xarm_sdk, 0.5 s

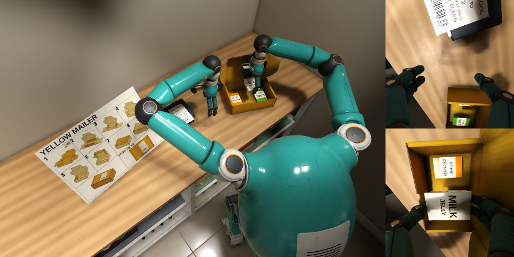R 532 -37 118, -1 -1 -100, 100 1 -1, 71, tips 0 -48 146, 12 41 145, -12 41 143. L 451 202 128, 0 0 -100, 100 1 0, 96, tips 0 57 145, 12 -56 147, -12 -56 147. Base. Camera -183 418 976, 52 -11 -85, -22 -98 0
right.set_servo_cartesian([532.2, -37.2, 117.9, -179.2, 0.3, 90.5])
right.set_gripper_position(482)
right.move_thumb(0.0, -47.5, 145.8)
right.move_index(11.5, 41.3, 144.9)
right.move_middle(-11.5, 40.9, 142.9)
left.set_servo_cartesian([451.1, 202.5, 128.3, 180.0, 0.2, 90.7])
left.set_gripper_position(649)
left.move_thumb(0.0, 57.2, 145.3)
left.move_index(11.5, -56.1, 146.5)
left.move_middle(-11.5, -56.2, 146.6)
base.move(0.0, 0.0, 0.0)

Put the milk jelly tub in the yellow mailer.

right.set_servo_cartesian([530.4, -30.7, 72.7, -179.8, 0.3, 90.0])
right.set_gripper_position(382)
right.move_thumb(0.0, -39.7, 145.7)
right.move_index(11.5, 35.2, 144.1)
right.move_middle(-11.5, 33.5, 142.2)
left.set_servo_cartesian([450.9, 202.0, 128.5, 180.0, 0.2, 90.7])
left.set_gripper_position(652)
left.move_thumb(0.0, 57.8, 145.8)
left.move_index(11.5, -55.9, 146.2)
left.move_middle(-11.5, -56.0, 146.1)
base.move(-0.1, 0.1, 0.0)
